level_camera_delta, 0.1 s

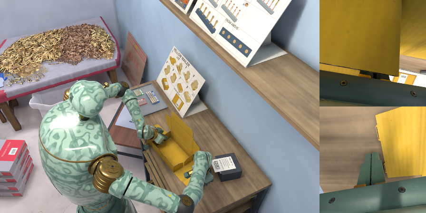R 167 1324 728, 5 100 -7, -56 8 82, 0. L -19 1319 1040, 55 74 38, -57 0 82, 2. Base. Camera 1346, -3 71 70, 100 4 0

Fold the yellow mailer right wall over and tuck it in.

R501509501500500500505 L499511501498500504498 B500500500
